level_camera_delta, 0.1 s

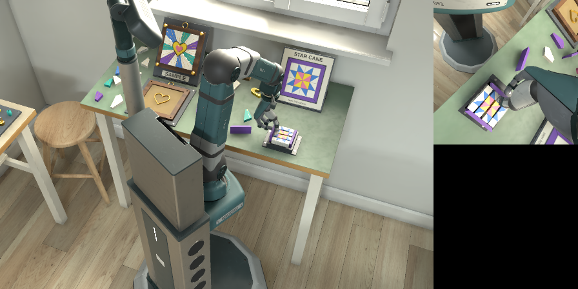R 205 1272 1195, 57 80 -20, -75 60 27, 0, tips 18 42 123, 18 59 108, 5 40 64. Base. Camera 2108, 0 75 66, 100 0 0

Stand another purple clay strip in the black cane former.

R500505499500500500501t501504498i500499499m500500501
